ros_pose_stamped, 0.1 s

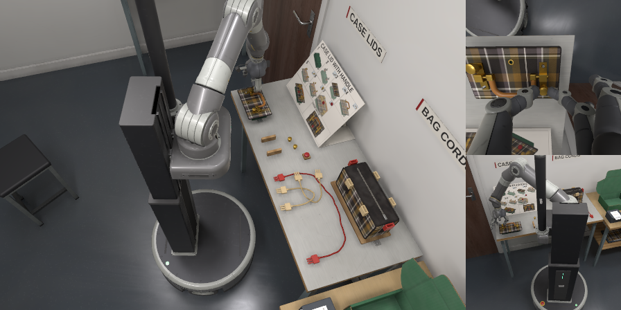R 280 548 896, 0 0 -100, -23 97 0, 13, tips 0 -19 176, 30 95 176, 0 17 177, -30 97 176. Base. Camera 189 -691 2164, -1 54 -84, 100 1 -1
pose: {position: {x: 0.2797, y: 0.5477, z: 0.8964}, orientation: {x: -0.114, y: 0.993, z: -0.001, w: 0.001}}
gripper: {position: 0.0132}
thumb: {thumb_x: 0.0000, thumb_y: -0.0193, thumb_z: 0.1756}
index: {index_x: 0.0303, index_y: 0.0948, index_z: 0.1763}
middle: {middle_x: 0.0000, middle_y: 0.0172, middle_z: 0.1774}
ring: {ring_x: -0.0303, ring_y: 0.0972, ring_z: 0.1757}
base: {forward: 0.0000, left: 0.0000, turn_left: 0.000}

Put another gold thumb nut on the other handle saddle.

pose: {position: {x: 0.2793, y: 0.5479, z: 0.8962}, orientation: {x: 0.114, y: 0.993, z: -0.002, w: 0.001}}
gripper: {position: 0.0005}
thumb: {thumb_x: 0.0000, thumb_y: -0.0103, thumb_z: 0.1723}
index: {index_x: 0.0303, index_y: 0.0952, index_z: 0.1763}
middle: {middle_x: 0.0000, middle_y: 0.0035, middle_z: 0.1723}
ring: {ring_x: -0.0303, ring_y: 0.0976, ring_z: 0.1755}
